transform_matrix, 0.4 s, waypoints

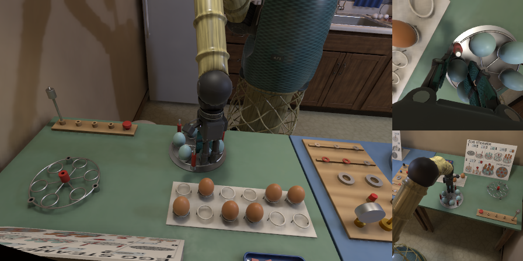R 796 -109 50, -2 -1 -100, -77 -63 2, 41. Base. Camera 1285 32 541, -73 -27 -62, -39 92 6
matrix: 0.634 -0.773 -0.017 0.796 -0.773 -0.634 -0.007 -0.109 -0.006 0.018 -1.000 0.050; gripper: 0.041
base: 0.000 0.000 0.000

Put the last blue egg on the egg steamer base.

matrix: 0.634 -0.773 -0.016 0.796 -0.773 -0.634 -0.006 -0.109 -0.005 0.016 -1.000 0.043; gripper: 0.039
